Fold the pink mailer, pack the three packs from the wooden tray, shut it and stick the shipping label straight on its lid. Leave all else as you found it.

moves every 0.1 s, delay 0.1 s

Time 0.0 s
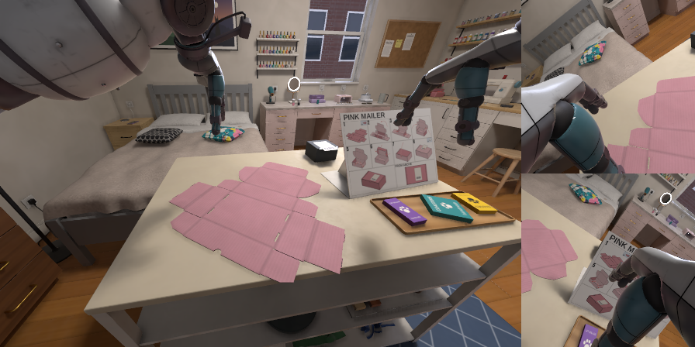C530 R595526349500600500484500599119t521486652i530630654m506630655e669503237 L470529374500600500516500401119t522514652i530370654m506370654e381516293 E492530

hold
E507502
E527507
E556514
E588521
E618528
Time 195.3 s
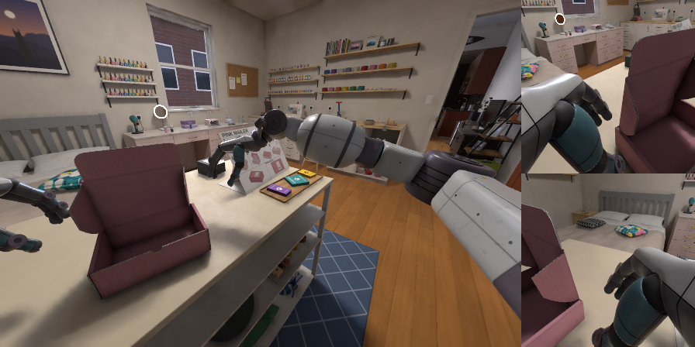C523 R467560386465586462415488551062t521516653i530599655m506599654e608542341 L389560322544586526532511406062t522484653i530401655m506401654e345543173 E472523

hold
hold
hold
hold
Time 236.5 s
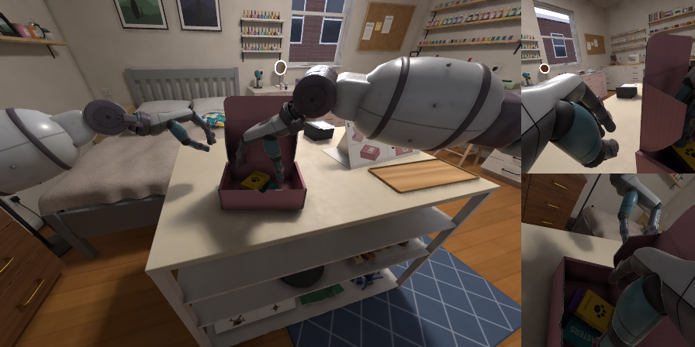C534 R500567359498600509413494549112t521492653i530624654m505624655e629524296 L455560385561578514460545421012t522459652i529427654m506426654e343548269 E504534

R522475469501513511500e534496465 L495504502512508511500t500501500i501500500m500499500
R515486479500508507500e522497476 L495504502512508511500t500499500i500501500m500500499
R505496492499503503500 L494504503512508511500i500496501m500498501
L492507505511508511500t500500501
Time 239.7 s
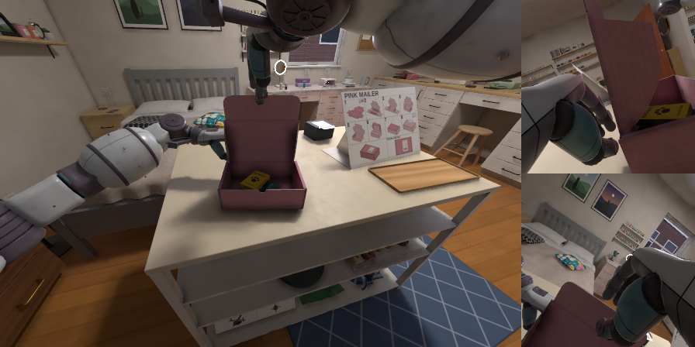C534 R499515363492587549485450585032t522532653i529585654m506585654e620499295 L483579390559580490420556479013t521458653i530425655m506425655e373570300 E504534

R495498523502510500500 L515500495
R497502517501507500500 L509501496
hold
hold
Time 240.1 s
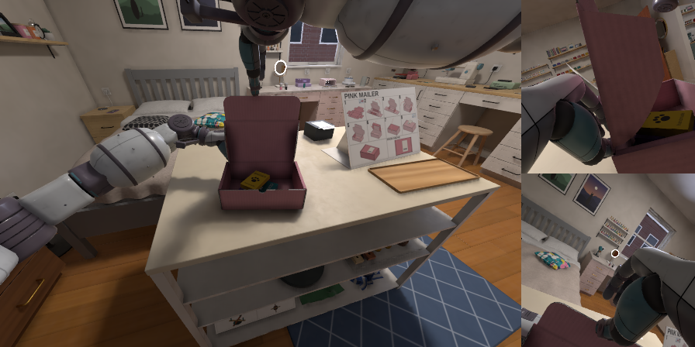C534 R496512373498585553498447585035t521531653i529586654m506586654e611496300 L489580389559580487420556480013t521458653i530425655m506425655e376570302 E504534

hold
hold
hold
R500511502t500506500i500498501m500497501 L501500499
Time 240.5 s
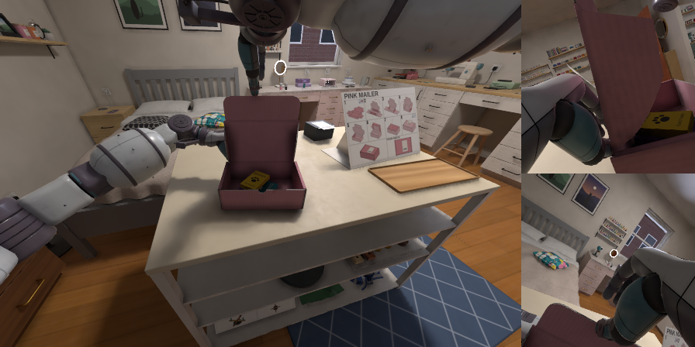C534 R496512374499585553498447585035t521531653i529586654m506586654e611496300 L489580389559580487420556480013t521458653i530425655m506425655e375571302 E504534

R501521504t500507500i500497501m500496501 L501500497
R501525505t500507500i500496500m500495500e500511504 L501500496
R501521505t500505500i500493500m500494500e501507502 L501500496
R500512502t500505500i500493500m500494500
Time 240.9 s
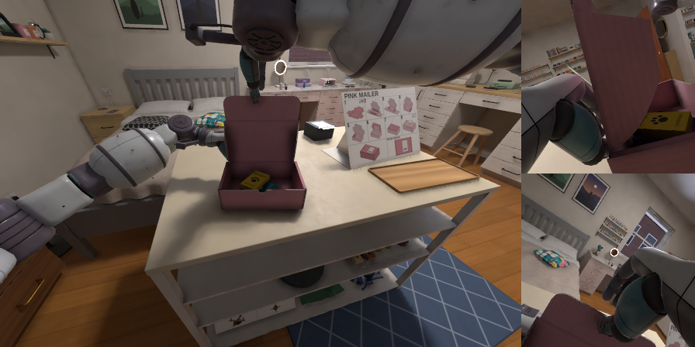C534 R496519375499585553498447585025t522537654i529583655m506582655e612499301 L490580387559580487420556480013t521458653i530425655m506425655e375571301 E504534

R500506500t500505500m500495500
R500502499t500505500i500494500m500494500
Rt500505500i500493500m500494500
R500501499t500505500i500493500m500494500
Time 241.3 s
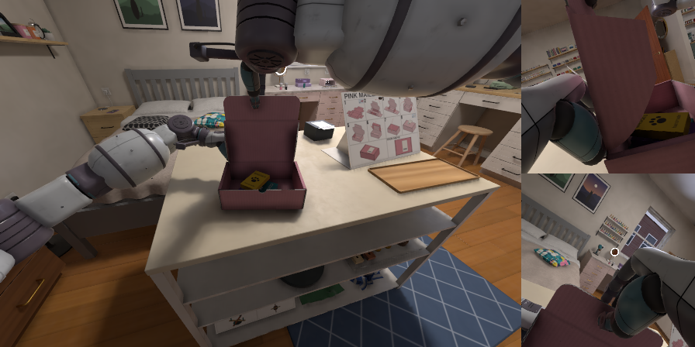C534 R496522375499585553498447585013t522542654i529576655m506575655e612501302 L490580387559580487420556480013t521458653i530425655m506425655e375571301 E504534

Rt500505499i500493499m500494499
R500502500t500506499i500493499m500494499
R500502500t500501499i500498499m500499499
Rt500506498i500496498m500499499
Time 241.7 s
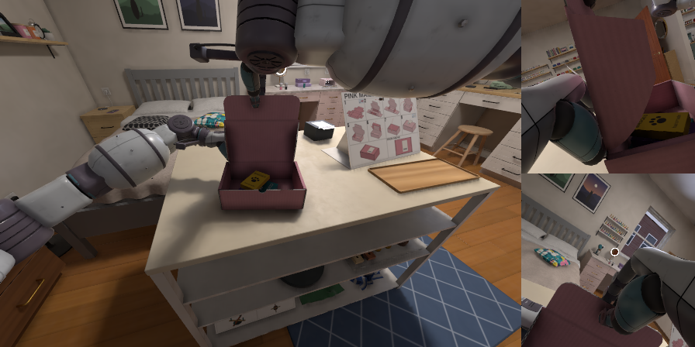C534 R496523375499585553498447585002t522546654i529568655m506569655e612501302 L490580387559580487420556480013t521458653i530425655m506425655e375571301 E504534

R500502500t501511496i500493497m501497498
Rt501515495i500491496m501496498
Rt501513496i500491497
hold
Rm500496498 Lt500501500
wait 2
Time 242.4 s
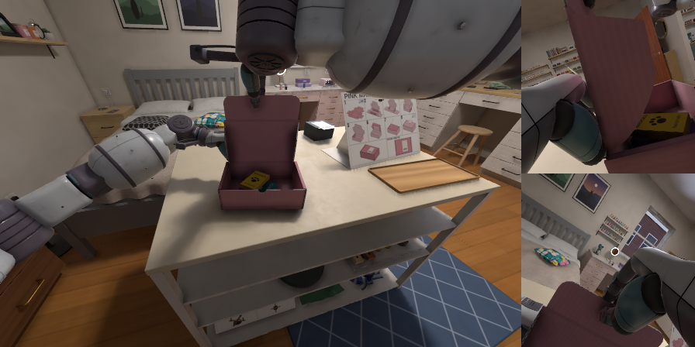C534 R496523375499585553498447585000t522548653i530568655m506569654e612501302 L490580387559580487420556480013t521459653i530425655m506425655e375571301 E504534

L500500499t500500499
hold
L499500499
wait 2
Lt500501501i500501500
R500503495504501500500
